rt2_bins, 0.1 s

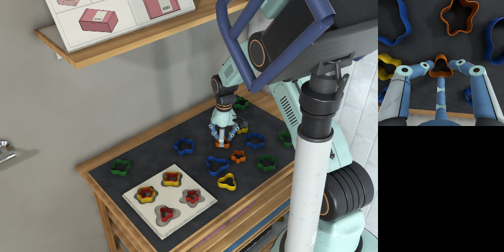R 515 -148 899, -1 0 -100, 35 94 0, 36, tips 0 -25 147, 23 13 147, -23 13 147. Base. Camera -254 628 1823, 62 -49 -62, -64 -77 -3

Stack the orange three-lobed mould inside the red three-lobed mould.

0 128 128 127 128 128 128 224 128 131 128 126 126 128 131 127 128 128 128 128
